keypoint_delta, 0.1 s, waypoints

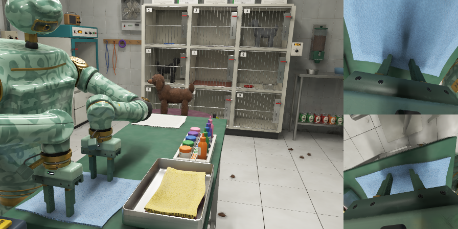R -265 414 670, 0 100 0, -96 0 29, 46. L -205 414 863, 0 100 -1, -96 0 27, 45. Base. Camera 430, 1 24 97, 100 -3 0

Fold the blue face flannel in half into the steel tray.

R500502500496500502504500498 L500502500503500499495500502 B500501500
